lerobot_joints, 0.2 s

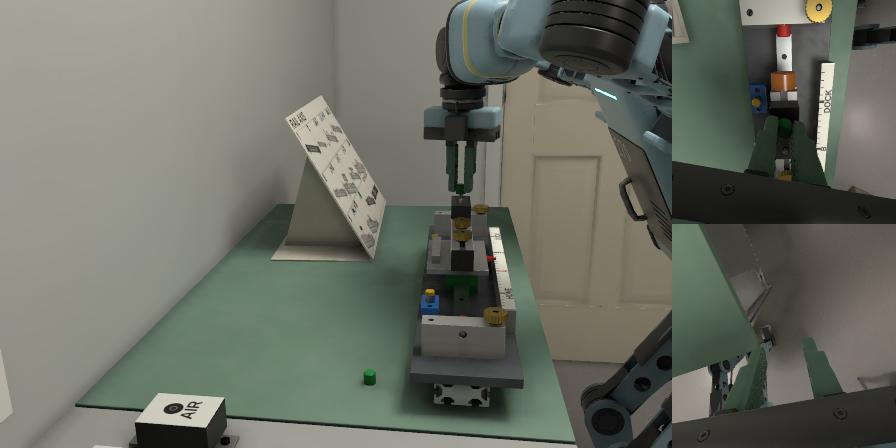R joints 121 79 -72 123 -76 109 55, 370 -380 1067, 0 0 -100, -13 -99 0, 36. L joints 146 47 -110 121 -71 82 -35, 412 197 1027, 0 0 -100, -97 26 0, 14. Torso joints 418. Base. Camera 425 1235 1268, 17 -94 -28, -98 -17 -3
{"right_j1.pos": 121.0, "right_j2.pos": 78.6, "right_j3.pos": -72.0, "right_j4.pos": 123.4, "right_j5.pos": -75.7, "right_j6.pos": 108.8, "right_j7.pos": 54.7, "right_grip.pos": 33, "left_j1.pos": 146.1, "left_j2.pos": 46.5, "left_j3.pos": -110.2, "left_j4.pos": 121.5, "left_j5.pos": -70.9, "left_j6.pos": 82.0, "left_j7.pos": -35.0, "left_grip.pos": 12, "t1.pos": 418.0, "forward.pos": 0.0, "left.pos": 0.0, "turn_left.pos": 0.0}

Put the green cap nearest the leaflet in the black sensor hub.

{"right_j1.pos": 121.0, "right_j2.pos": 78.6, "right_j3.pos": -72.0, "right_j4.pos": 123.4, "right_j5.pos": -75.7, "right_j6.pos": 108.8, "right_j7.pos": 54.7, "right_grip.pos": 33, "left_j1.pos": 145.4, "left_j2.pos": 46.6, "left_j3.pos": -110.4, "left_j4.pos": 121.8, "left_j5.pos": -71.7, "left_j6.pos": 81.4, "left_j7.pos": -34.7, "left_grip.pos": 0, "t1.pos": 418.0, "forward.pos": 0.0, "left.pos": 0.0, "turn_left.pos": 0.0}
